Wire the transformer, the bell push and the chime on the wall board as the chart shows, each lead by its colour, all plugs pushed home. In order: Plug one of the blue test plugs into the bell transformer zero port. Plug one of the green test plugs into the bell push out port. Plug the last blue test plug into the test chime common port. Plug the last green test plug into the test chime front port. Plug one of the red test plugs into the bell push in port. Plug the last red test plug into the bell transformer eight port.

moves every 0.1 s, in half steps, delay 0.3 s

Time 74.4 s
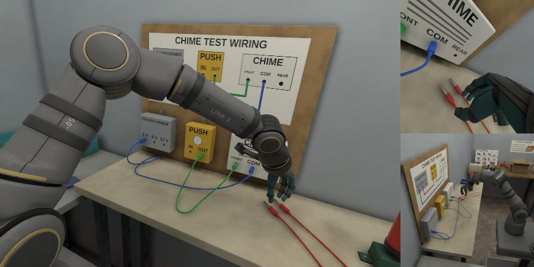C519 R560577362499600498588502547025t513520604i518558605m503558605e467501332

hold
hold
hold
R498528508490498497500
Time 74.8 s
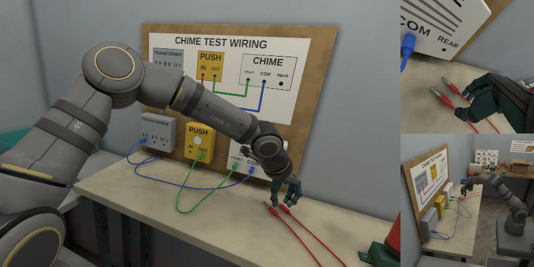C519 R563580362500600500595500531025t513520604i518558605m503558605e467506338

R496550515485496496500
R495560517485496496500
R499546512
R501530504
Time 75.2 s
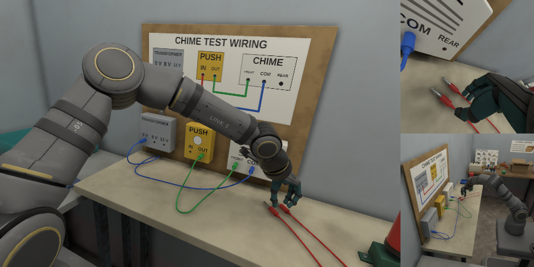C519 R563581362501600498595500531025t513520604i518558605m503558605e466507338

R499520502
hold
R500504500
hold
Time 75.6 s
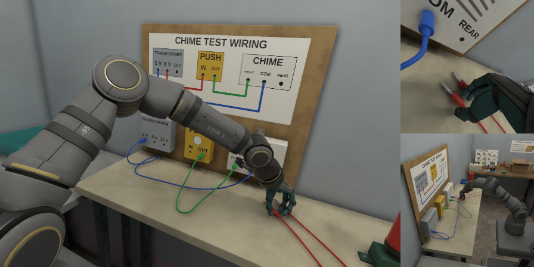C519 R563589364502600493595500533025t513520604i518558605m503558605e467511342

hold
R500500500t500505500i500495500m500495500
Rt500510500i500490500m500490500
Rt500503500i500499500m500499500
Rt501508498i500496499m500498499
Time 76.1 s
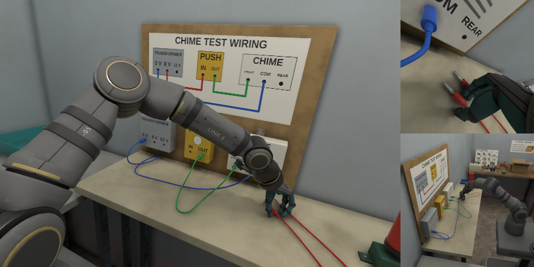C519 R563590364502600493595500533025t513521604i518558605m503558605e467511342

Rt501513496i499493498m500496499
Rt501514496i499491498m501494499
Rt501511497
Ri500491497
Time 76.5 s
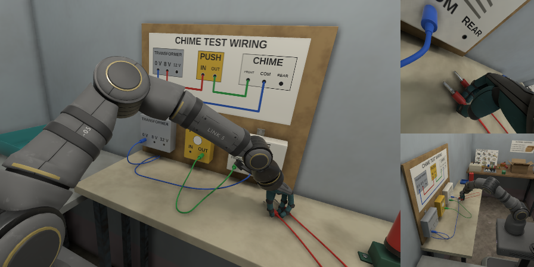C519 R562590364502600493595500533012t513528604i518553605m503553605e467511342

R500494500m500497499
R499484498t501511496
R497470495499502502500
R494458492499504502500
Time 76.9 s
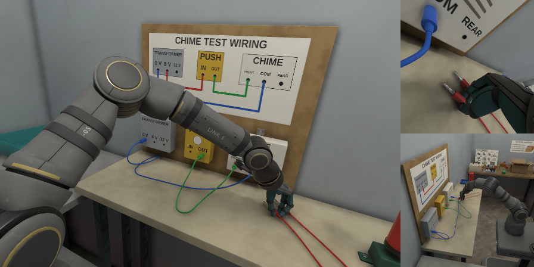C519 R562590364502600493595500533008t513531604i518552605m504550605e467511342

R490444491500506500500
R482432491500510500500
R467422493500516500500e443486503
R449418498501524502500e425492508
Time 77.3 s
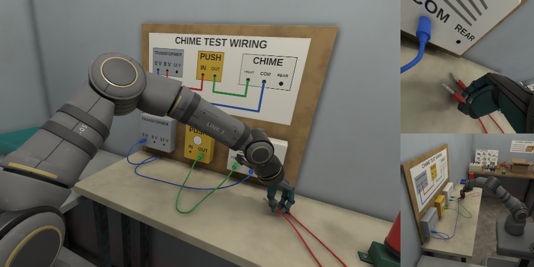C519 R562585364502600493595501531007t512531604i518552605m504550605e466510342

R425424508501532502500e405500515
R403436519503538503500e391512520
R386454531501542502500
R377468539504542501500
